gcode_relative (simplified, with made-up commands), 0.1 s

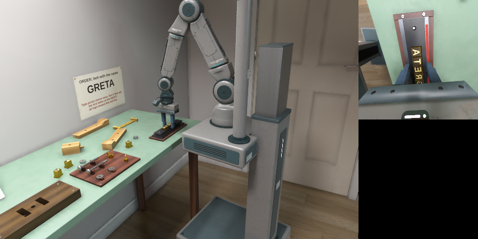R 347 100 37, 0 -1 -100, 99 12 0, 40. Base. Camera -496 1050 545, 59 -73 -35, -79 -62 -4

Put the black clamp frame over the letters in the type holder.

G91 G1 X-0.1 Y0.0 Z-2.0 A0.0 B0.0 C0.0 S30.2
